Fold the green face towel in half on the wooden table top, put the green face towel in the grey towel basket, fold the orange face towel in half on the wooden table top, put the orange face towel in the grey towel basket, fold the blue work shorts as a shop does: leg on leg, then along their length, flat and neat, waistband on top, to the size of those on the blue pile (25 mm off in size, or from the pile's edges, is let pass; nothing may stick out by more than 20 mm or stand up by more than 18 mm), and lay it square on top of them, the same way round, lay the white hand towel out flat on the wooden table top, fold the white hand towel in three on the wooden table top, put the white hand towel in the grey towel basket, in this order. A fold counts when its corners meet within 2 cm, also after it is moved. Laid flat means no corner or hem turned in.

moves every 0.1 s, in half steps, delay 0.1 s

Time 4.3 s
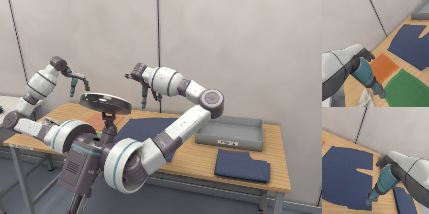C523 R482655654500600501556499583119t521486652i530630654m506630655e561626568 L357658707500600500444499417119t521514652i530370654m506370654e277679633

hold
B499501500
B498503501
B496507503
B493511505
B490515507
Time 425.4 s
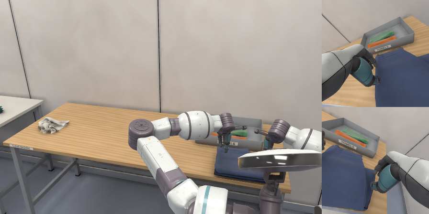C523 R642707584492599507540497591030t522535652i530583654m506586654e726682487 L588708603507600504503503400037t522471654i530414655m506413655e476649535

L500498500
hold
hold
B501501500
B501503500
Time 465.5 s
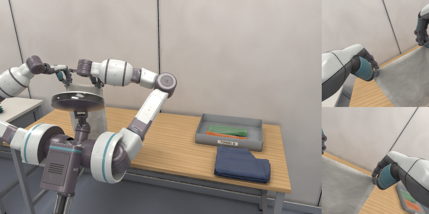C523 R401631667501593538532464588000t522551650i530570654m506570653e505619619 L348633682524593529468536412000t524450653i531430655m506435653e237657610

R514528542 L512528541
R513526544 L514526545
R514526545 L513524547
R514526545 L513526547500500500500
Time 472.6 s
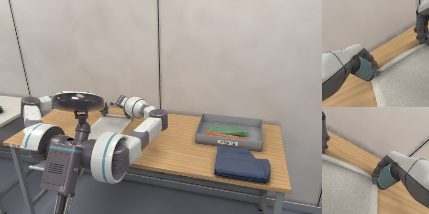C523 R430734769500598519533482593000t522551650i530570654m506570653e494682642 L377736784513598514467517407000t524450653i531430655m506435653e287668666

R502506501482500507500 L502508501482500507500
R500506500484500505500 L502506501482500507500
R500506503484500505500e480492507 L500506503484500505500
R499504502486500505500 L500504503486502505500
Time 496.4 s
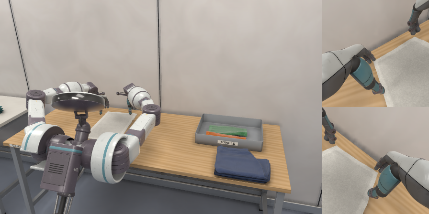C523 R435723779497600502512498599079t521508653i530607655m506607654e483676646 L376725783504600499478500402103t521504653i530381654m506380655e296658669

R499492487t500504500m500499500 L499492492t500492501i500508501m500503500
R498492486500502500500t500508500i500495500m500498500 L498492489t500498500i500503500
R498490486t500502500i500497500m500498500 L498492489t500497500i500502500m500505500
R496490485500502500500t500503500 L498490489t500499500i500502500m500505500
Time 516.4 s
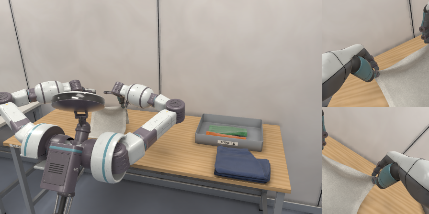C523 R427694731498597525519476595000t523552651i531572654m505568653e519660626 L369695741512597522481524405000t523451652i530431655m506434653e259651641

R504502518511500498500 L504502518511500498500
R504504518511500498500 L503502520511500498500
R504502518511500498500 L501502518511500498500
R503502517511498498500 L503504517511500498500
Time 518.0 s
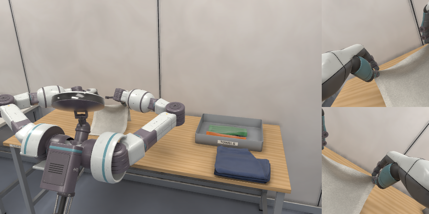C523 R429695742502590544517456588000t523552651i531572654m505568653e519665627 L371696752515590542483544412000t523451652i530431655m506434653e260655643

hold
hold
hold
hold
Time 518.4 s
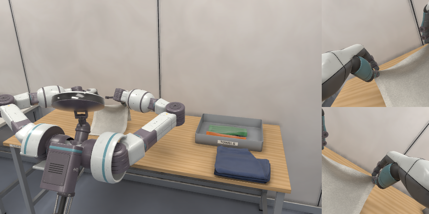C523 R429695742502590544517456588000t523552651i531572654m505568653e519665627 L371696752515590542483544412000t523451652i530431655m506434653e260655643

hold
hold
hold
R499502504e496492502 L500502503
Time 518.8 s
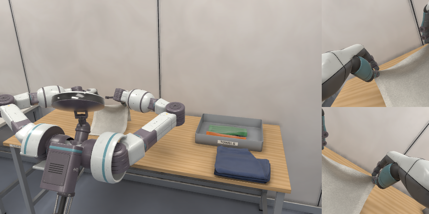C523 R429695742502590544517456588000t523552651i531572654m505568653e519665627 L371696752515590542483544412000t523451652i530431655m506434653e260655643

R501506508 L501502508
R503510510 L502504511
R503512510 L503506510
R501514506 L500510503
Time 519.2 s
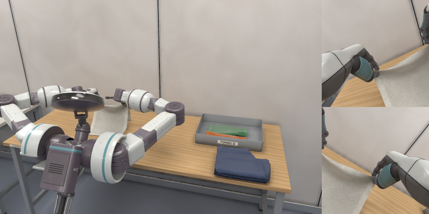C523 R429696743502590544517456588000t523552651i531572654m505568653e518665627 L371697753515590542483544412000t523451652i530431655m506434653e261655644

R498514499 L498510499
R497514490 L498510493
R498514489 L498508489
R499514487 L497510488
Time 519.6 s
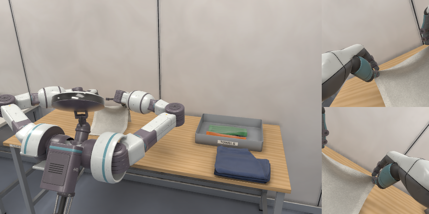C523 R429699743501590544517456588000t523552651i531572654m505568653e518667627 L372699753515590542483544412000t523451652i530431655m506434653e261656644

R499514487 L497512488
R497514488 L498512486e495512496
R497516488e504502498 L498512486e492512497
R497516488 L498512489e495508496
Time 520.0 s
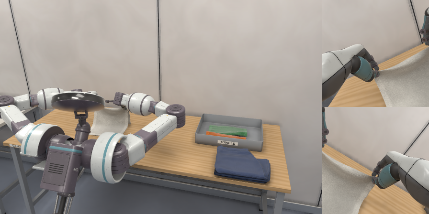C523 R429702741502590545517456588000t523552651i531572654m505568653e520669626 L371701750515590542483544412000t523451652i530431655m506434653e259657643

R497510488 L497510490e494506495
R498516486 L497516488
R500512490 L498514489
R498516489 L498514489
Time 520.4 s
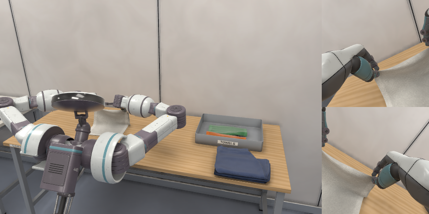C523 R428705738502589545517456588000t523552651i531572654m505568653e520669626 L370704748515590542483544412000t523451652i530431655m506434653e258659642

R497516490 L498514489
R497516490 L498514489
R497514490 L497516490
R499514492 L499516492
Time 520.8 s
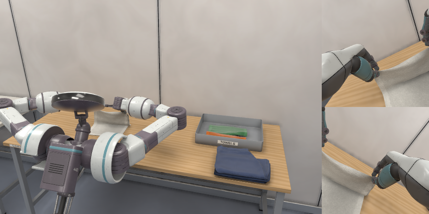C523 R428708736501590544517456588000t523552651i531572654m505568653e521672625 L370707746515590542483544412000t523451652i530431655m506434653e257661641

R499514492497500500500 L498516493497500500500
R499516492 L498516493
R499516492e501500498 L498516493497500500500
R498516493497500500500 L499518492
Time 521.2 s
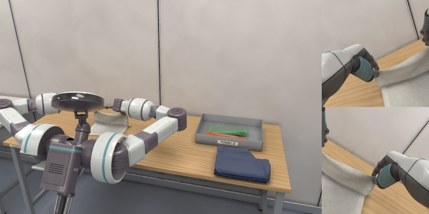C523 R428711734501590543517457589000t523552651i531572654m505568653e522673625 L370710744515590541482543411000t523451652i530431655m506434653e256662641

R498514493 L500518493497500500500
R499518494 L499518494
R501518496 L501516496
R501514496497500500500 L498516496
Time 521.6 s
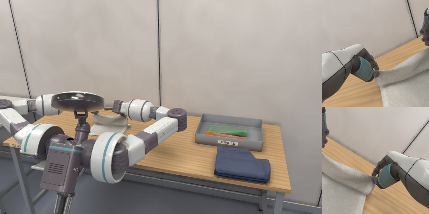C523 R427714733501591542518458589000t523552651i531572654m505568653e522674625 L369713742515591539482542411000t523451652i530431655m506434653e256662641

R499512494 L498514496497500500500
R500508497 L500510497
R500508497 L501506498
hold
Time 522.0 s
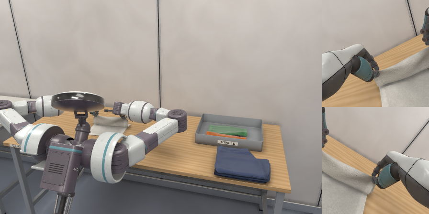C523 R427717732501591541518459590000t523552651i531572654m505568653e522676625 L369716742515591538482540410000t523451652i530431655m506434653e256663640

R500502500
hold
hold
R502496501 L501496498500498500500
R500494503497498500500 L500492497
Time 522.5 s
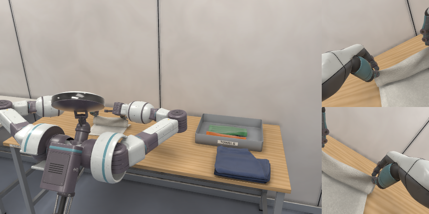C523 R427718732501591541518459590000t523552651i531572654m505568653e522676625 L369717741515591538482540410000t523451652i530431655m506434653e256663641

R500492503497496500500 L501488496497498500500
R500490503497496500500 L499484494496496502500
R500488503497496500500 L500484493496496502500
R500488503496496502500 L499486492496496502500
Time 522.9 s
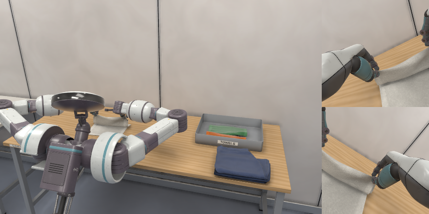C523 R427717732500592540516461590000t523552651i531572654m505568653e522675625 L369715741514592537484539410000t523451652i530431655m506434653e256662641

R500490503496496502500e502482497 L497488490494496501500e501500498
R500490503494496501500e501482498 L498488489496494499500
R502490501496494499500 L498490489496494499500
R500492500494494501500 L498492489496496502500
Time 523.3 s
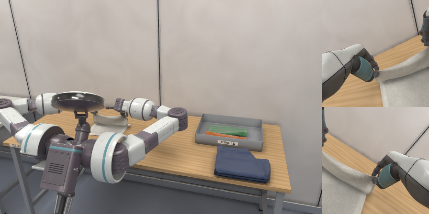C523 R427714733498593537514464592000t523552651i531572654m505568653e523672624 L369712738512593535487536408000t523451652i530431655m506434653e256661641

R499490502496496502500 L499492487496496502500
R499490502496496502500 L498494486494496501500
R497492500497496500500 L498494486494496501500
R499494502497496500500 L497496488494496501500
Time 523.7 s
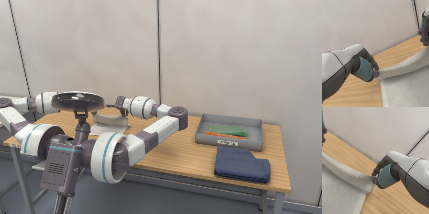C523 R427712733496594534511467594000t523552651i531572654m505568653e523671624 L369710736510594532490533406000t523451652i530431655m506434653e256660640

R497496500497496500500 L499498492
R500498500497498500500 L499498494
R500498500 L501500496500498500500
L500500497
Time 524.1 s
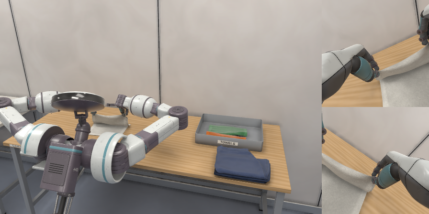C523 R427711733496595532508469595000t523552651i531572654m505567653e523670624 L368710734510595530491531405000t523451652i530431655m506434653e256659640

hold
hold
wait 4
R500502497 L500502497
R499506494498498499500 L498506493
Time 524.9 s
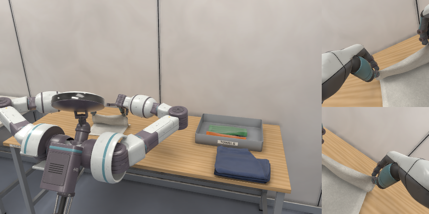C523 R427711733495595531509469595000t523552651i531572654m505567653e523670624 L368710733509595530492531405000t523451652i530431655m506434653e256659640

R497510490 L497510488497498500500
R497510488497498500500 L497512483
R498512486 L499514482
R498512486497498500500 L497516483497498500500
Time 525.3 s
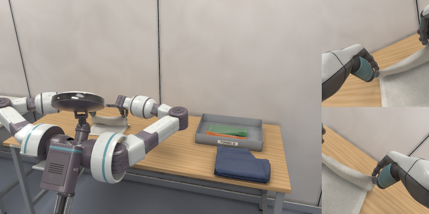C523 R426713731495595530507470595000t523552651i531572654m505567653e523671623 L368712731509595529493530405000t523451652i530431655m506434653e256659640

R496514485 L497516483
R498514486497498500500 L497514483497498500500
R498514486e506500495 L497516483
R498512486497498500500e506498495 L496514485497498500500
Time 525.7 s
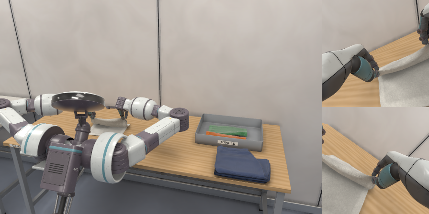C523 R426716728495596528506472596000t523552651i531572654m505567653e525672623 L367715727509596528494528404000t523451652i530431655m506434653e255660639

R497512488e505502496 L496516485497498500500
R497514488498498499500e505506496 L497516483
R498516486498498499500e505506496 L497518483497498500500
R498516486497498500500e506506495 L496516485
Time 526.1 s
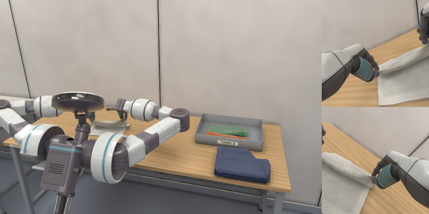C523 R425719725495596527505473596000t523552651i531572654m506567653e525673622 L366719724508596527495527404000t523451652i530431655m506434653e254661638

R496516485e506506495 L496518485
R495514486 L498516486498500499500
R495516486497498500500 L496518485497500500500
R497516488 L497518488497498500500
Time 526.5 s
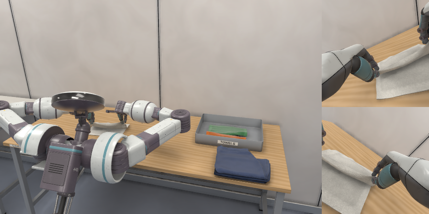C523 R424722722494596526504474596000t523552651i531572654m506567653e526674621 L366722720508596525496526403000t523451652i530431655m506434653e253662637

R499516487 L497518488
R499516487498500499500 L499518487497500500500
R497516488497500500500 L498518486497500500500
R495516489497500500500 L497518488
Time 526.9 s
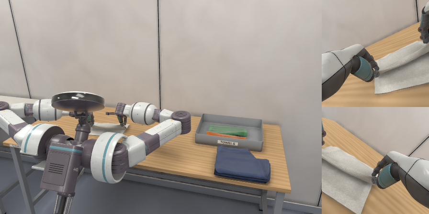C523 R424725719494597525504475597000t523552651i531572654m506567653e527676620 L365726718508597524496524403000t523451652i530431655m506434653e252663637

R498518489497500500500 L497520490497500500500
R498518489 L497520490
R498518489497500500500 L498520489497500500500
R497516490e500500500 L498520489
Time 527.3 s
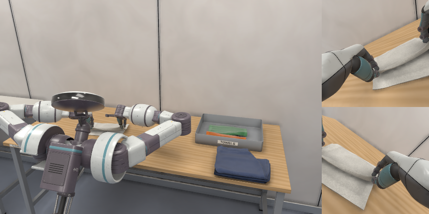C523 R423729717494597523504477597000t523552651i531572654m506567653e527678620 L365730715508597523497523403000t523451652i530431655m506434653e252664636

R499514492497500500500 L499518492497500500500
R498512493 L498516493
R499512494498500499500 L499512494498500499500
R500508497498500499500 L500510497498500499500
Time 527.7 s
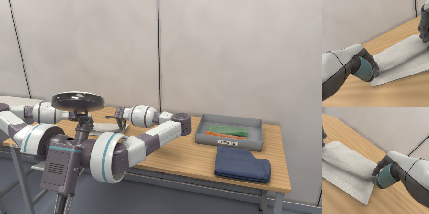C523 R423732715493597522504478598000t523552651i531572654m506567653e527679620 L364734713507597521497521402000t523451652i530431655m506434653e252665636

hold
L498502499
hold
L500500500
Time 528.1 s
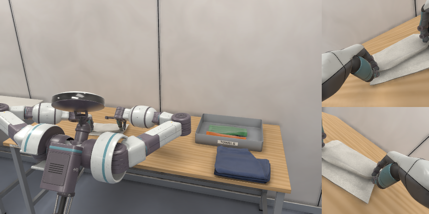C523 R423733715494598521504479598000t523552651i531572654m506567653e527679620 L364735713508598521497521402000t523451652i530431655m506434653e252666636

hold
R500500500t500506498i499492497m501499499 Lt500490497i500508497m500499500
Rt499498501i499497500m500503501 L500498500t499498499i500503498m500497501
R500498500t498489502i499503500m500508501 Lt499506501i500495500m500492502
Rt499491502i500501500m500505501 L500498500t498504501i500498500m500496502
R500496500t499488501i500505500m500507501 L500498500t499507501i500495500m500494501e502504501
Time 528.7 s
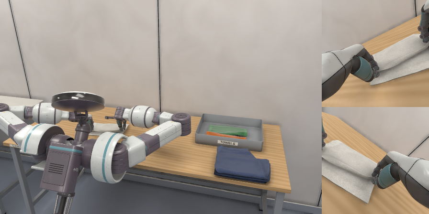C523 R423733715494598521504479598000t522550652i530572655m506569653e527679620 L364734713508598521497521402000t523452652i530430655m506432653e252666636

Rt500497500i500502500m500501500 L500496500t499503500i500498500m500499500e500506500
R500496500t500496500i500504500m500504500 Lt500505500i500496500m500496500
Rt500495500i500506500m500506500 L500498500t500506500i500494500m500493500
Ri500506500 Lt500508500i500492500m500492500
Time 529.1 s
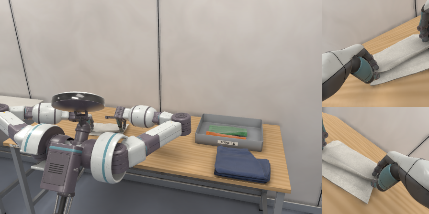C523 R423732715494598521504479598015t521540653i530575654m506575654e527679620 L364734713508598521497521402011t521458653i530426655m506427655e251666636

hold
Ri500502500m500502500
hold
R500498500t500499500i500501500m500501500 Lm500499500
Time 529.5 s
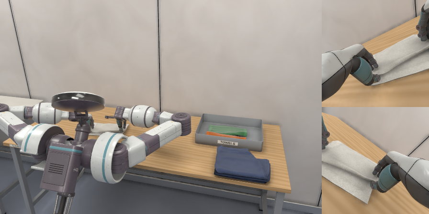C523 R423732715494598521504479598027t521535653i530581654m506582654e527679620 L364734713508598521497521402027t521466653i530418655m506419655e251666636

R500492500497500500500 L500494500497500500500
R500486503494500501500t500498500i500502500m500501500 L500486500494500501500t500501500i500499500m500499500
R501478506492502501500m500501500 L499476504492502501500t500502500i500498500m500498500
R501476506490502500500m500501500 L500474507490502500500
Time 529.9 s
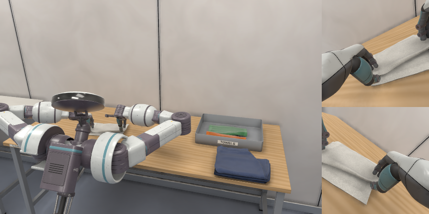C523 R423730715493598519504482598029t521534653i530583654m506583654e527678620 L364732713508598518496518402028t521466653i530418655m506418655e252666636

R499476509490502500500e487472511 L499474512490502500500m500499500
R501480513491502499500 L501480513492502501500
R503482517491502499500 L503482520492500501500
R505484521491502499500 L504482525492500501500
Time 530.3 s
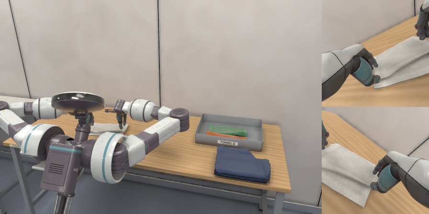C523 R423725717494599512505488599030t521533653i530584654m506583654e525673622 L364727715507599511495512401031t521468653i530416655m506416655e252663636

R504484525493500500500 L504484528492500501500
R503486527493500500500 L503486530492500501500
R504488528493502500500 L504488532492500501500
R503490530493502500500 L505490534492500501500
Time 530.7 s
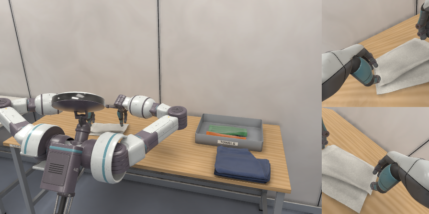C523 R424722721494600506506494600030t521533653i530584654m506583654e522670625 L365724721506600505495505400031t521468653i530416655m506416655e256660640

R503494530493500500500e479488515 L505494534493500502500
R504496528490500500500 L505496534493500502500e522494521
R506498526490502500500 L502498531492500501500e519500519
R504500528490502500500 L503502530490500500500
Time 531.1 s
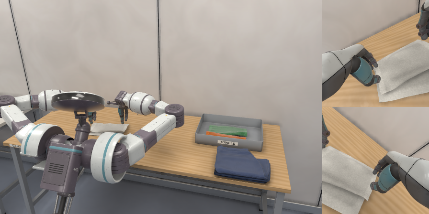C523 R425721727495600499507501600030t521533653i530584654m506583654e518668628 L366723728505600499495499400031t521468653i530416655m506416655e260657644

R504500528490502500500 L504498532490502500500
R506500526489504502500 L504500532490502500500
R504502528489504502500 L505502531489500502500
R504502528490502500500 L503504530489500502500
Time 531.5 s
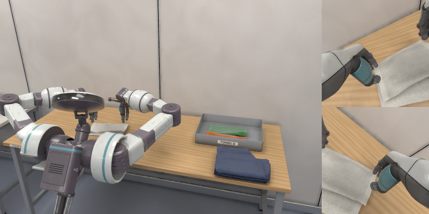C523 R426721732494599491509509599030t521533653i530584654m506583654e513669631 L366723734505599491494491401031t521468653i530416655m506416655e265656648

R504504525490502500500 L504502528490502500500
R503504522492502501500e478496513 L504502525491502499500
R503502517494502501500 L503502520493500500500
R502502511497500500500 L501502513
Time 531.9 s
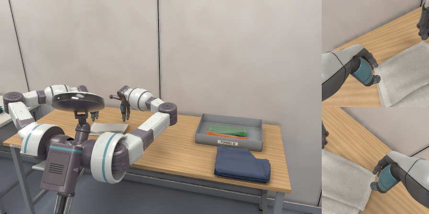C523 R426722737493599484510516598030t521533653i530584654m506583654e508669634 L367723739504598483493484402031t521468653i530416655m506416655e270654652

hold
R500500503500500500500 L500500503
hold
L500500500
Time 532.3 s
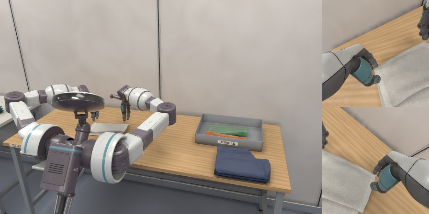C523 R427722738493598483510517598030t521533653i530584654m506583654e506669635 L367723740504598483494483402031t521468653i530416655m506416655e271654653

hold
R499504502497500500500 L502502501497500500500
R499506504493500500500 L502506504493498500500
R499508509489502502500 L504510508487498501500
R497510510486502502500 L505514511484496501500
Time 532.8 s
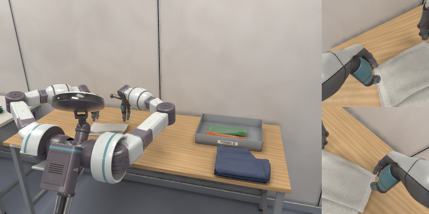C523 R427723739493598480510520597030t521533653i530584654m506583654e505669636 L367724740504598479494480402031t521468653i530416655m506416655e272654654

R497514510484502501500 L505514511484496501500
R499514509484500501500 L504514508484496501500
R497512508484500501500 L502514507484496501500
R498510506486502502500 L501514506487496501500
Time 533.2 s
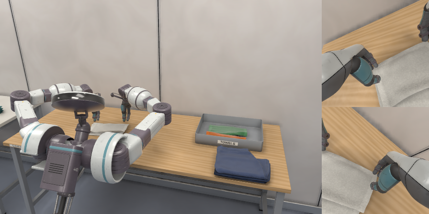C523 R426725740491595471511530595030t521533653i530584654m506583654e499671639 L368727742505595469497470405031t521468653i530416655m506416655e277654658

R498512503490502500500 L502514504490498500500
R502514501496500499500 L499514502e505512506
R500514500 L500514500
R500514500 L500514500
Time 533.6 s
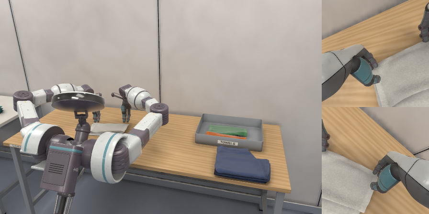C523 R426728741490593464511537592030t521533653i530584654m506583654e495672641 L368730742505593462498462407031t521468653i530416655m506416655e281655660

R500514500 L500512500
R500514500 L500514500
R500514500 L500516500
R500514500e499500502 L500516500
